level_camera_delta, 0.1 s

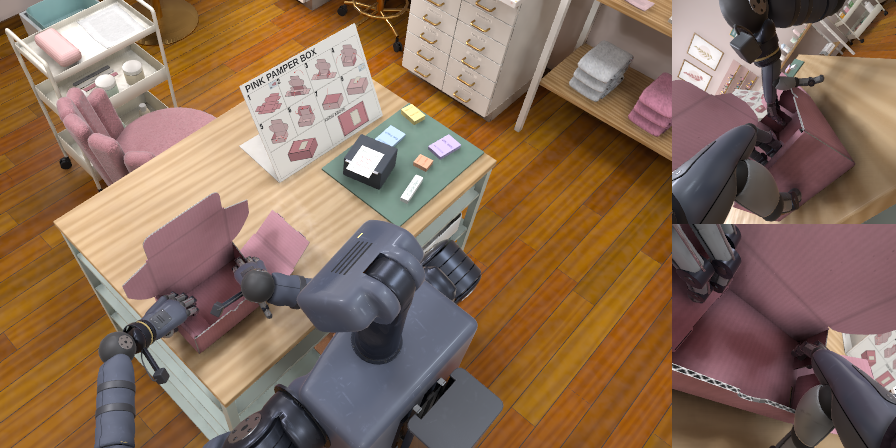R -161 1371 776, 19 98 6, -51 5 86, 96, tips 13 -33 109, 21 124 111, 7 127 111, -15 123 111, -28 118 91. L -323 1347 686, 4 90 43, -68 34 -66, 42, tips 15 -19 124, 21 -76 125, 4 -77 125, -13 -73 122, -28 -75 109. Base. Camera 2233, 2 81 59, 100 -3 0

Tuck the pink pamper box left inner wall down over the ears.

R502512502500501497500t502502502i500500500m497499501r502499501l500500500 L495508501501496514493t500495500i500506500m500503500r500501500l500501500 B500500500
